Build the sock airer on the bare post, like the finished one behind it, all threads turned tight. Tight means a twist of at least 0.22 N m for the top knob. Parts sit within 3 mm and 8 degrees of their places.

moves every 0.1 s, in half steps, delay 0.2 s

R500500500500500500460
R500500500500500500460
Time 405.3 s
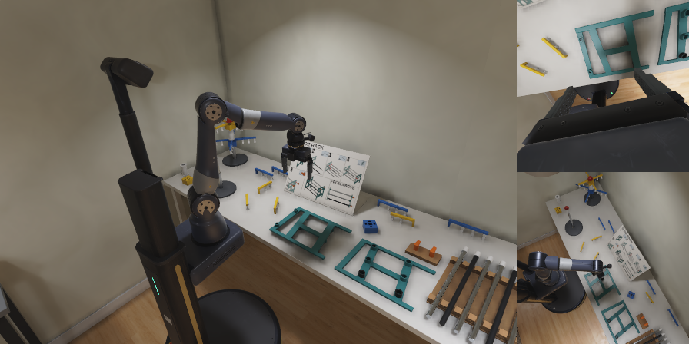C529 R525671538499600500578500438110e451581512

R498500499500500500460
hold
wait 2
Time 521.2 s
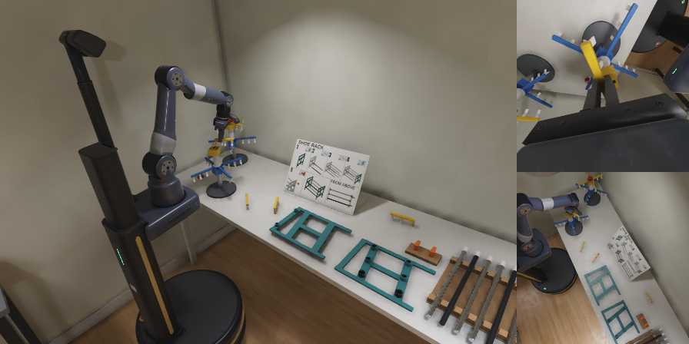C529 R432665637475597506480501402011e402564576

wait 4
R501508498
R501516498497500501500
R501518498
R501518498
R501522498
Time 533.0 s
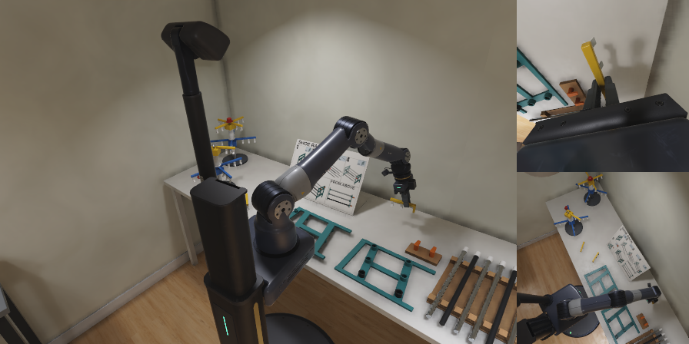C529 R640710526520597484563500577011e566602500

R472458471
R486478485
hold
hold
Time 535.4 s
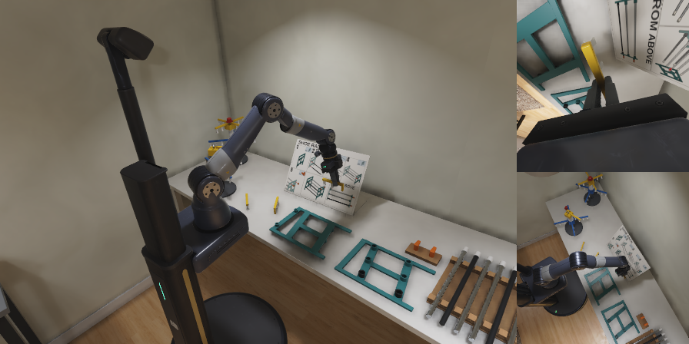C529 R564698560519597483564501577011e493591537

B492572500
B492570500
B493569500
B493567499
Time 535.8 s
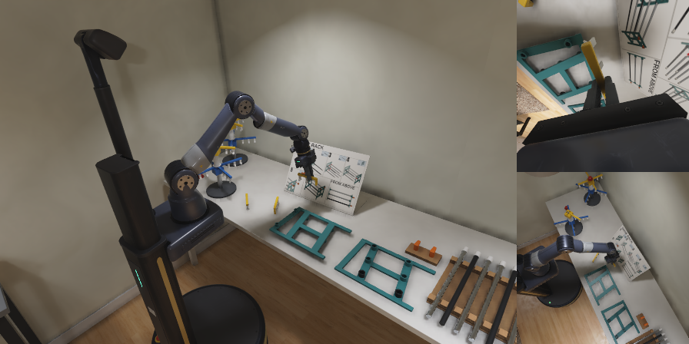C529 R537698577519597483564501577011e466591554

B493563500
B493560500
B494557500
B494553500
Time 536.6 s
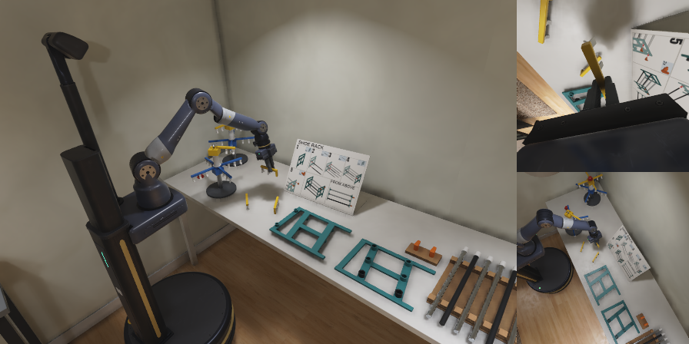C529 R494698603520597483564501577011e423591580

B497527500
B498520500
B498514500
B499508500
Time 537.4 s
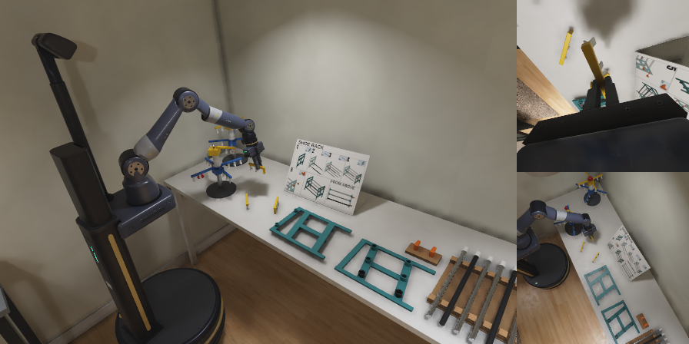C529 R482698611519597483564501577011e411591588

R498498499
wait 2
R497490520500506500500
R495482545500514500500
R487472572500522500500
R477462587500528500500
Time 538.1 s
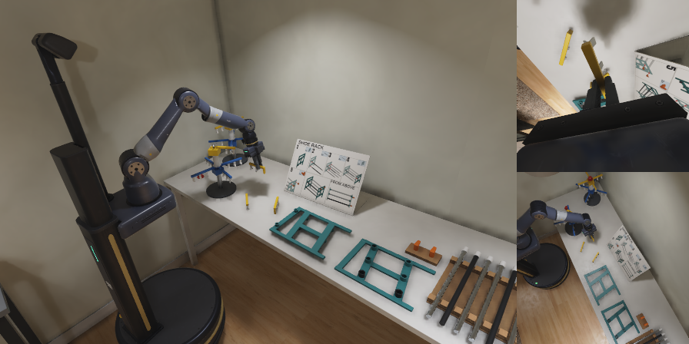C529 R482697614519597483566501575011e410592590

R466456590500534500500
R454452588500538500500
R442448579500542500500
R433448570502542501500
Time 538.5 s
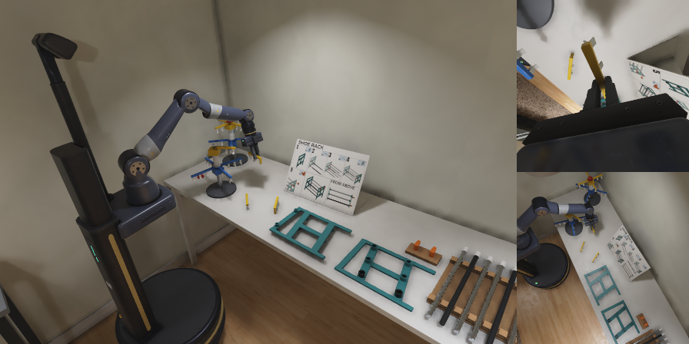C529 R477688633514596478582501558011e407596600

R424446560502544501500
R417448549500544500500
R410448538500542500500
R405448528500542500500
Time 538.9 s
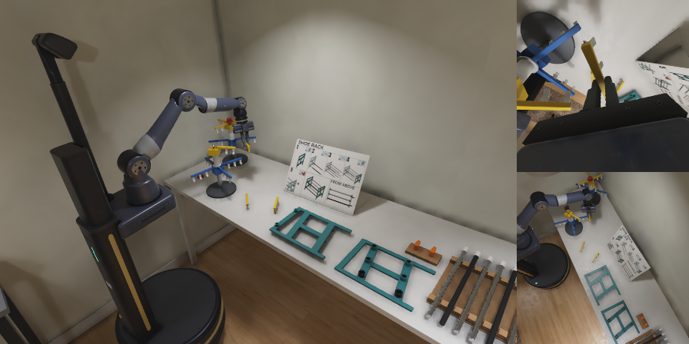C529 R462677648507597475596500528011e399594606

R400450513499540502500
R398454500499538502500
R399460485499534502500
R411472477501526503500
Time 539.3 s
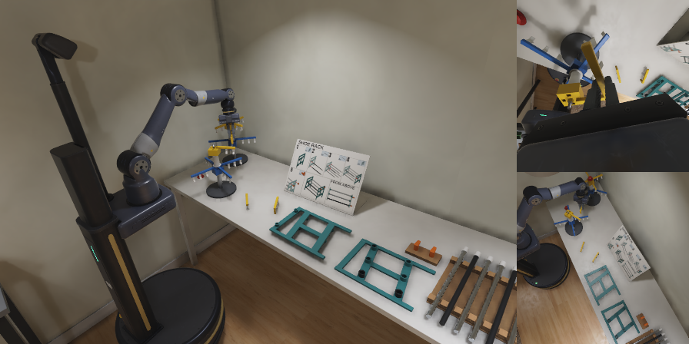C529 R440666654499596473600500497011e388584605

R441500481502516501500
R472524488500508500500
R491522495499504502500
R497508497
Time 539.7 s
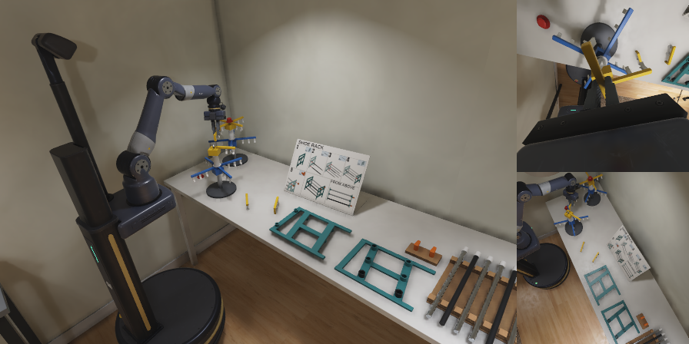C529 R424663651495596474598500480011e382578601

hold
hold
hold
hold
R501498496
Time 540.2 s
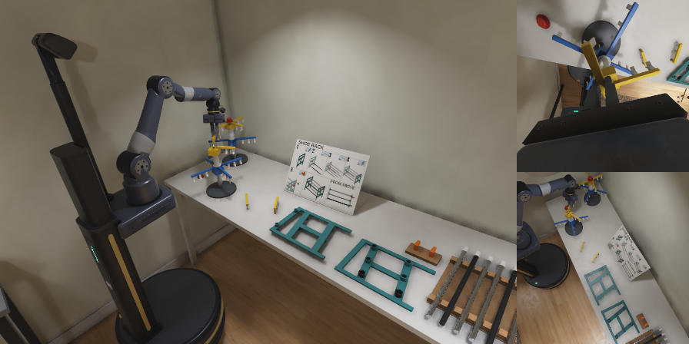C529 R424665650494596474598501479011e382578601

hold
R501500496
hold
hold
hold
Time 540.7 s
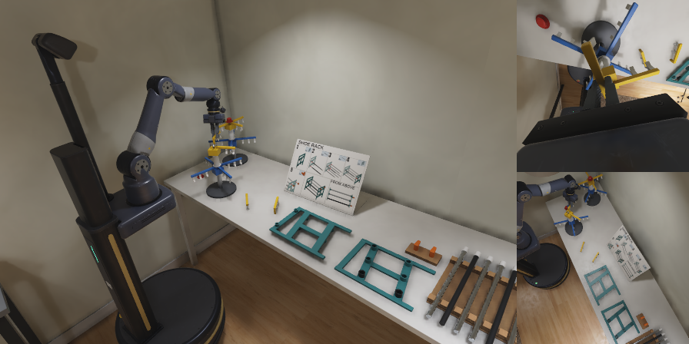C529 R424665650494596474598501479011e382578601

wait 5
R501506498501500498500
R501514498
R501518498
R501518498
R501520498
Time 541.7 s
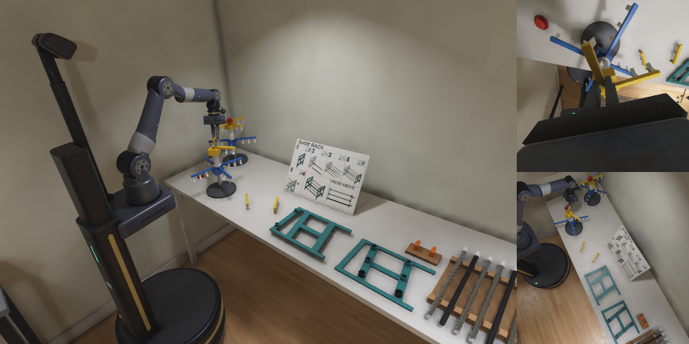C529 R424668650494596474598500479011e382578602

R499524497
R501530498
R501528498
R499516497
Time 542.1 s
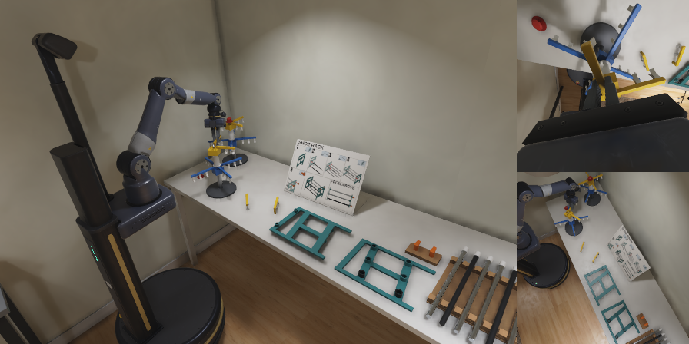C529 R424674650494596474598500479011e383580603

R499504497
hold
hold
R501500498500500500514
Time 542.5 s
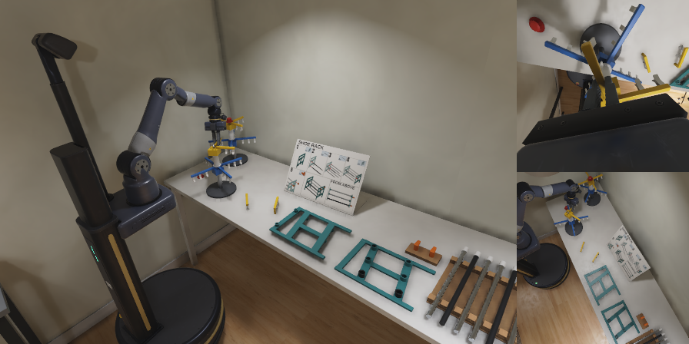C529 R424676650494596474598500479011e384581604

hold
R499498497
hold
R499486502
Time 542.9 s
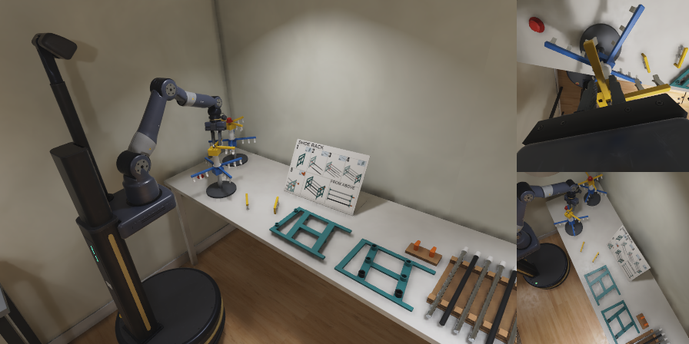C529 R424676650494596474598500479025e384581604

R502466507
R511446506500512500509
R524430498500532500500
R536438487500550500500
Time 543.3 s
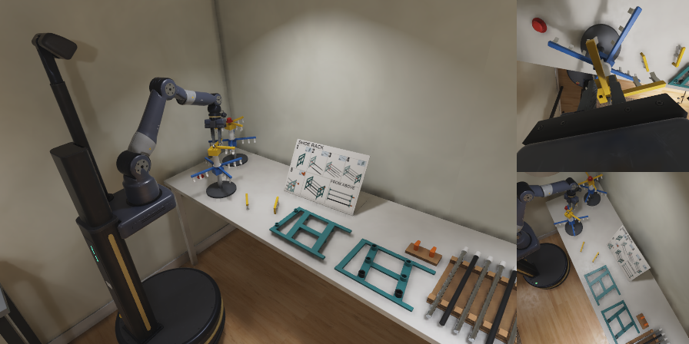C529 R425670652493596474597500476029e384580603

R544464473500564500500
R548482466500572500500
R549486464502572501500
R548490466502572501500
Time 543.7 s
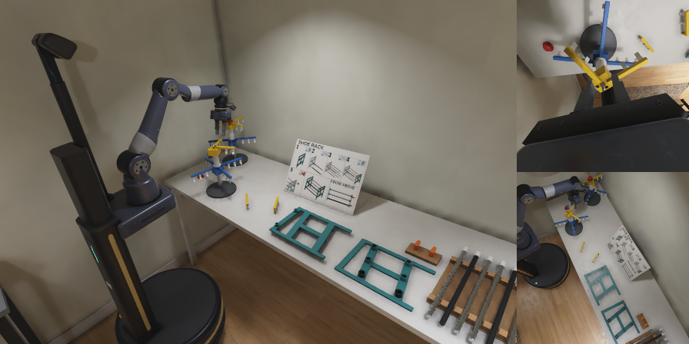C529 R434660647483596480576500435034e390581599

R547496464500572500500
R545500463500572500500
R542506464500572500500
R541512462500572500500
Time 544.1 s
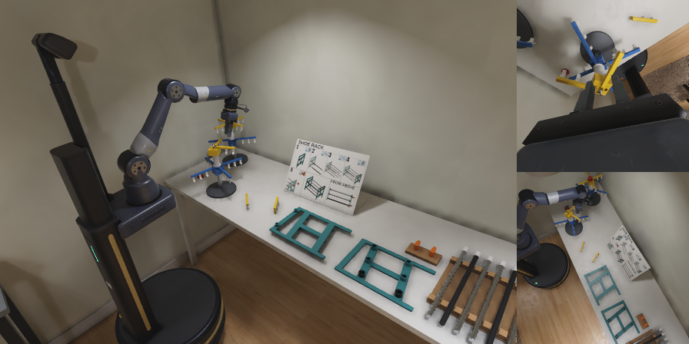C529 R445659640475596492530500405034e396581593

R542520460501574498500
R538528458501572498500
R535538455500572500500
R531548454500572500500
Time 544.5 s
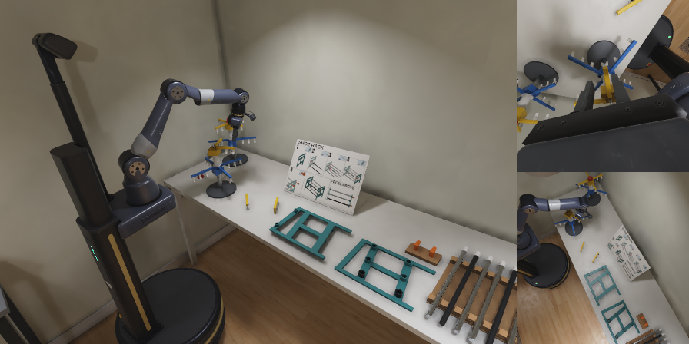C529 R454664631475596507475500403034e400580586

R528560451501574498500
R524570449501570498500
R519580447500566500500
R512588447500562500500
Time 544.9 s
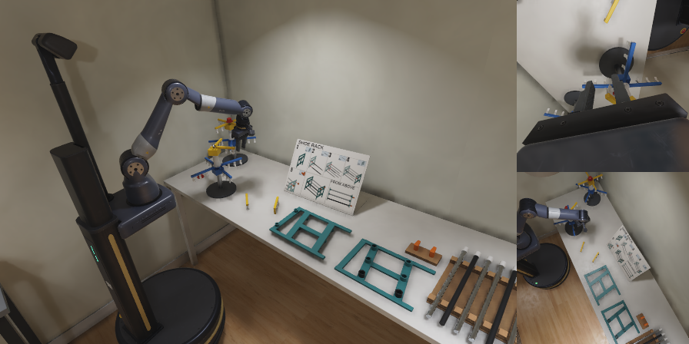C529 R460677621482596519428500431034e403580579

R507592450500556500500
R502592454500548500500
R496594456501544498500
R496596458499538497500
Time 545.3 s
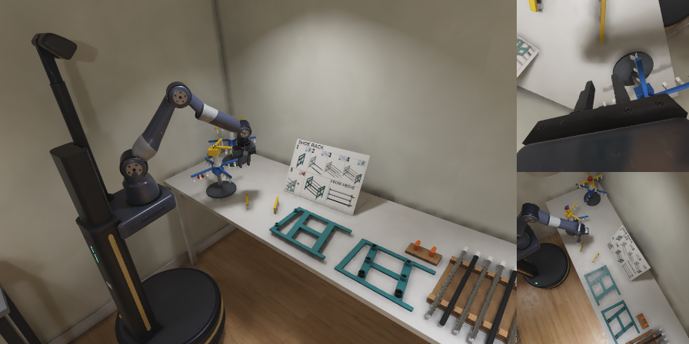C529 R462698610491596525405499468034e409583575

R494596462498532499500
R495586473500524500500
R496564486500512500500
R498540495
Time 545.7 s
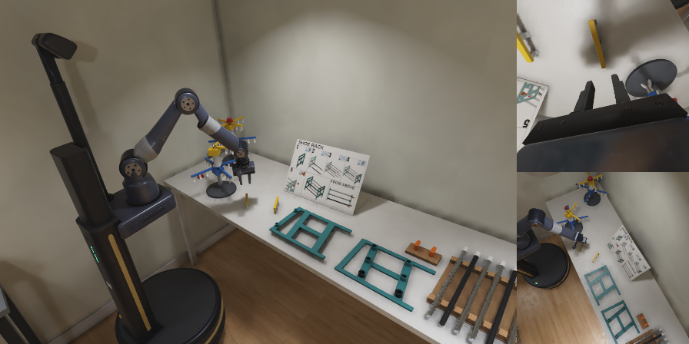C529 R461718602498597526400500493034e417592574

hold
R500500500501500498500
hold
hold
